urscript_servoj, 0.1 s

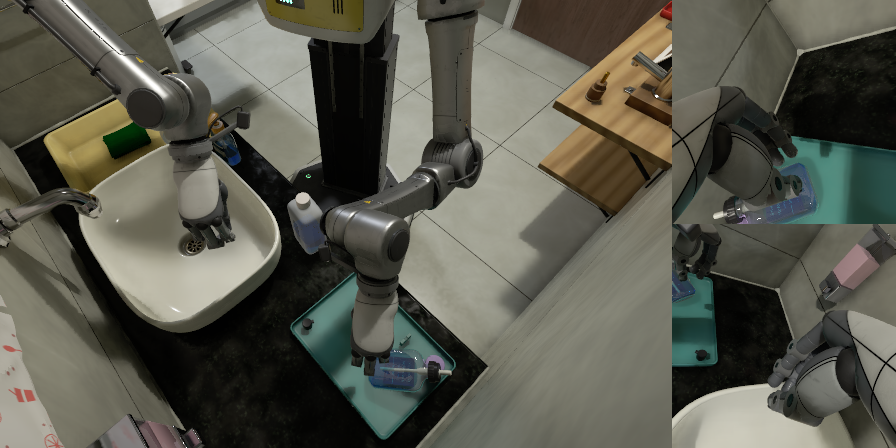R joints 109 37 -113 103 -119 39 -96, 586 10 247, -1 0 -100, 90 43 0, 3, tips 17 41 134, 26 60 135, 7 60 135, -11 44 72. L joints 22 20 -15 101 3 -87 38, 661 301 125, -1 2 -100, -96 -28 0, 19, tips 16 -33 134, 25 -69 136, 7 -68 135, -11 -44 71. Torso joints 770. Base. Camera 844 350 856, -47 -22 -85, -36 93 -4
servoj([1.8960, 0.6380, -1.9641, 1.8022, -2.0768, 0.6741, -1.6674]) # right
rq_move(247) # right
set_thumb([0.017, 0.041, 0.134]) # right
set_index([0.026, 0.060, 0.135]) # right
set_middle([0.007, 0.060, 0.135]) # right
set_ring([-0.011, 0.044, 0.072]) # right
servoj([0.3807, 0.3546, -0.2679, 1.7687, 0.0509, -1.5132, 0.6619]) # left
rq_move(208) # left
set_thumb([0.016, -0.033, 0.134]) # left
set_index([0.025, -0.069, 0.136]) # left
set_middle([0.007, -0.068, 0.135]) # left
set_ring([-0.011, -0.044, 0.071]) # left
set_torso([0.770])
set_base([0.000, 0.000, 0.0000])

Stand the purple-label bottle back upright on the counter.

set_thumb([0.017, 0.041, 0.135]) # right
servoj([0.3663, 0.5116, -0.2671, 1.7985, 0.4546, -1.3421, 0.2793]) # left
rq_move(209) # left
set_ring([-0.011, -0.044, 0.072]) # left
set_base([0.000, 0.000, 0.0003])
